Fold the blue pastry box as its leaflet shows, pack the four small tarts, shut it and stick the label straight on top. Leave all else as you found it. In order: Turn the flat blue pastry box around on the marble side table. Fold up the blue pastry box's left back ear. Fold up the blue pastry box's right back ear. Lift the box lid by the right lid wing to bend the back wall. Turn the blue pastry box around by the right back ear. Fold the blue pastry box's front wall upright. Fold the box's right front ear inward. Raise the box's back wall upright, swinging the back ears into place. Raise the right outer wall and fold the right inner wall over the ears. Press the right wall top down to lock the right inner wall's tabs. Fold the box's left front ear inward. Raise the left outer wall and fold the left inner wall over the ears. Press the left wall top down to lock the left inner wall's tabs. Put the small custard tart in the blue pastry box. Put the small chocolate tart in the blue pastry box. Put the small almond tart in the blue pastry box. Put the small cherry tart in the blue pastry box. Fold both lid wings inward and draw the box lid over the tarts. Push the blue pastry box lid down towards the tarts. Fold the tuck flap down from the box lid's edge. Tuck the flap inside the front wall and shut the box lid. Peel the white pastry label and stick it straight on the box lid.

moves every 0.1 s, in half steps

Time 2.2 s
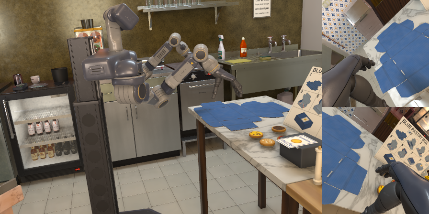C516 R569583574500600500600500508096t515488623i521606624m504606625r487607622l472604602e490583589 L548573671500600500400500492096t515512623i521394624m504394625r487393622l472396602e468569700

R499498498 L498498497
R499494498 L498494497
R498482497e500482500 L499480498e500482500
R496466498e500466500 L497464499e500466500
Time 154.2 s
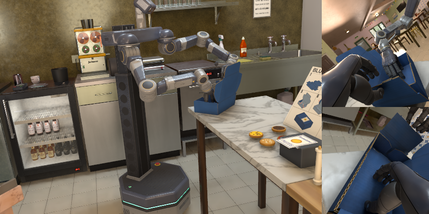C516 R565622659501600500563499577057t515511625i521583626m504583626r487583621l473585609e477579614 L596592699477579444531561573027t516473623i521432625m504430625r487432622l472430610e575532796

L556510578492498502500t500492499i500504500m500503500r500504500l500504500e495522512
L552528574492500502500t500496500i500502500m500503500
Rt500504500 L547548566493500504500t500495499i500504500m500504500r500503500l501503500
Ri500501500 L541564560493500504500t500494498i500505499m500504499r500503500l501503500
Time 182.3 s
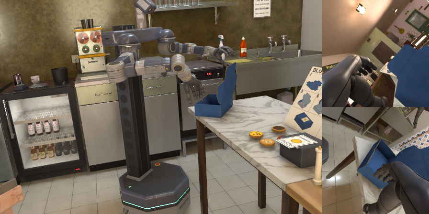C516 R535596615515598492548500588070t515504624i521589625m504589625r487590621l472592608e442549598 L599559694540559430490579561070t515496624i521411626m504410625r487410621l473410609e553551820

L548498572490450522500e448560518
L534516575499456526500e448558514
L518532572507464528500e449552508
L504544567514474529500e455542505
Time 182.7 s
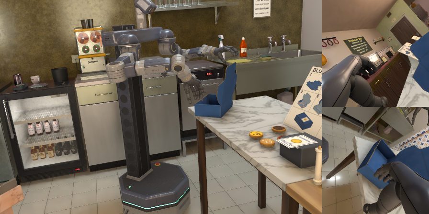C516 R535596615515598492548500588070t515504624i521589625m504589625r487590621l472592608e442549598 L608562711550566444456575550070t515496624i521411626m504410625r487410621l473410609e541563824

L489552557523486528500e464530505
L475560549532496528500e475520500
L465560543538508527500e484514500
L458554540541518523500e491516496
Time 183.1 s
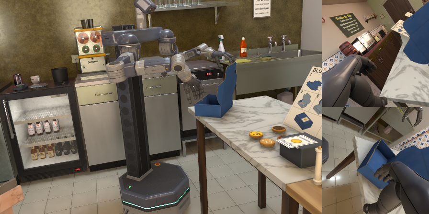C516 R535596615515598492548500588070t515504624i521589625m504589625r487590621l472592608e442549598 L603575723536586463440551562070t515496624i521411626m504410625r487410621l473410609e534568824

L456546539541524516500e495520491
L460536539538528510500e498528485
L468528537533528506500e502534478
L474524535530528504500e504536475
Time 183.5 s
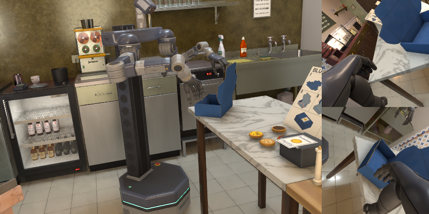C516 R535596615515598492548500588070t515504624i521589625m504589625r487590621l472592608e442549598 L594584732523596484451526583070t515496624i521411626m504410625r487410621l473410609e532575821

L476520534526526501500e504536475
L475518533523526501500e502534476
L476516530520526503500e502528476
L476512527516524504500e503524477
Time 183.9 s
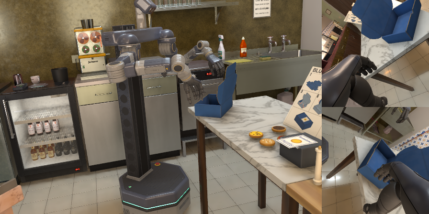C516 R535596615515598492548500588070t515504624i521589625m504589625r487590621l472592608e442549598 L589589740520598496470510595070t515496624i521411626m504410625r487410621l473410609e532583816

L477510525513520502500e503522480
L481508520510518501500e501518486
L483506514508516502500e502512487
L488504511505512501500e501508490
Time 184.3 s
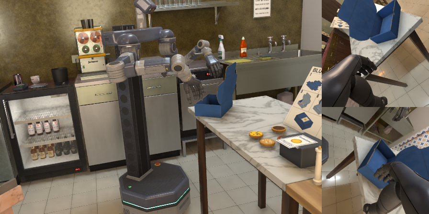C516 R535596615515598492548500588070t515504624i521589625m504589625r487590621l472592608e442549598 L585591744518598501484502599070t515496624i521411626m504410625r487410621l473410609e531587812

L491504508503506501500e501506495
L496502505501502502500e503502498
hold
L498498501
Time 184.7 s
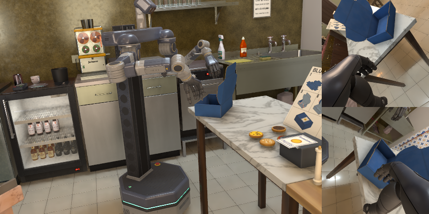C516 R535596615515598492548500588070t515504624i521589625m504589625r487590621l472592608e442549598 L584591745517599502487500599070t515496624i521411626m504410625r487410621l473410609e531588811

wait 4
L497498502
hold
L497498502
hold
hold
hold
Rt500498500i500502500m500501500r500499500
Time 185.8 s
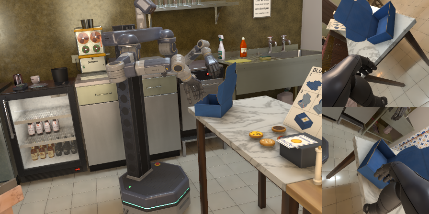C516 R535596615515598492548500588070t515504624i521590625m504589625r487590621l472592608e442549598 L583591745517599502487500599070t515496624i521411626m504410625r487410621l473410609e531588812

Rt500493500i501508500m500505500r500484497l501492502
Rt500488500i502512500m501511501r501458479l504467499
Rt500486499i502510500m502514500r502456459l507449478
Ri502507499m502511499r503470455l505459456
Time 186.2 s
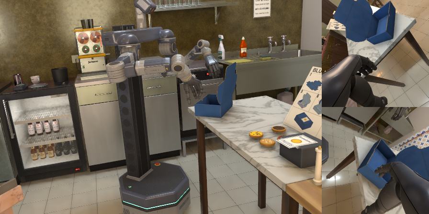C516 R535596615515598492548500588094t515492624i523602625m505600626r488549599l477555605e442549598 L583591745517599502487500599070t515496624i521411626m504410625r487410621l473410609e531588812

Ri501504499m501506499r502491471l502484456
Rl499500475
Rr500500496l500501493
Rr500501495l501500497
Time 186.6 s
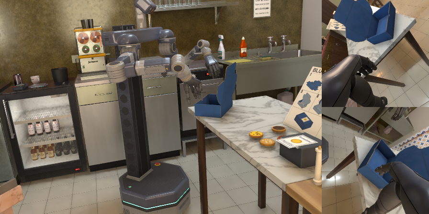C516 R535596615515598492548500588096t515488623i524606624m506606625r490540569l478538562e442549598 L583591745517599502487500599070t515496624i521411626m504410625r487410621l473410609e531588812

hold
Rr500500498
hold
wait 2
R501504465500524500500t500510501i500493501m500492500 L481500474
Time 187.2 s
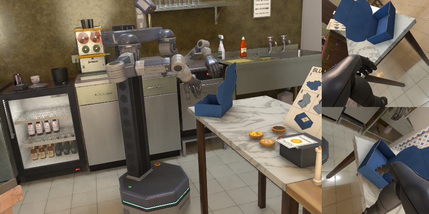C516 R536596614515598491549500587096t515489623i524605624m506606625r490540566l479539560e442549598 L583591745517599502486500599070t515496624i521411626m504410625r487410621l473410609e531588812

R505508428500550500500t500514501i500488501m500487500e479494503 L463500447
R504510415500558500500t500514501i500487500m500487500e479492503 L456498435
R504510415500556500500t500506500i500496500m500495500e483494503 L458498434
R505510416500556500500t500503500i500496500m500496500e491490500 L460500438
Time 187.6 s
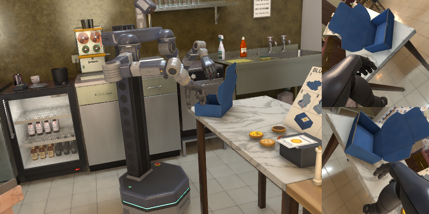C516 R537599595510599487582500558074t515503624i524593625m506592625r490540566l479539560e437548599 L574591730517598502487500599070t515496624i521411626m504410625r487410621l473410609e536589808

R507508423499552498500t500506500r500500499e493486499 L461500444
R504504454497532499500t500501500e496494500 L476498465
R499500487e500498500
hold
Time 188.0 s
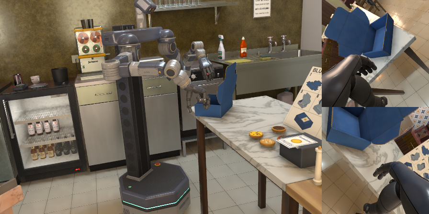C516 R538600586507599484591500540070t515505624i523590625m506590625r490540566l479539560e436546599 L570591724517599502486500599070t515496624i521411626m504410625r487410621l473410609e541589805

hold
R499498503500500500500
L498500501
B500496503
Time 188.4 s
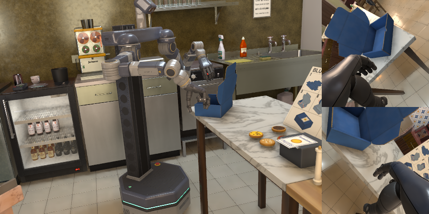C516 R538600586507599484591500540070t515505624i523590625m506590625r490540566l479539560e437546599 L570591724517599502487500599070t515496624i521411626m504410625r487410621l473410609e541589805

B498486511
B496472522
B495459531
B495449538
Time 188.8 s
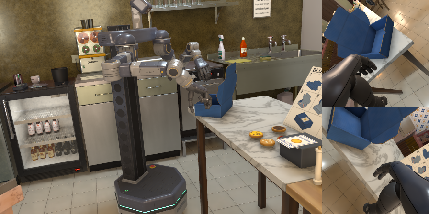C516 R539599582508598484588501547070t515505624i523590625m506590625r490540566l479539560e437546589 L561591722517599503479501598070t515496624i521411626m504410625r487410621l473410609e529589801

B495445541
B495446541
R502500503 B495452537
L501500506500500500500 B496462530
